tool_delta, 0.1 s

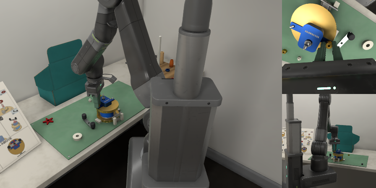R -197 612 890, 0 100 0, -15 0 -99, 16. Base. Camera 703, 1 53 85, 100 -2 0

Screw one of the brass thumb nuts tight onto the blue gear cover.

R500500500500500561491 B500500500
